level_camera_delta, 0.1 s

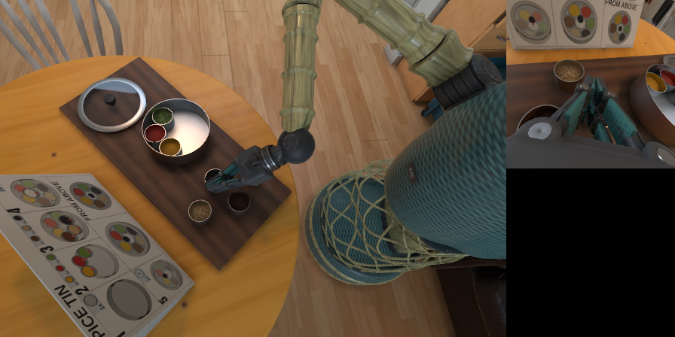R -20 711 247, -79 56 -26, -31 0 95, 2. Base. Camera 1551, 10 92 38, 99 -10 0

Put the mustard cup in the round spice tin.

R500485500500500500498 B500500500
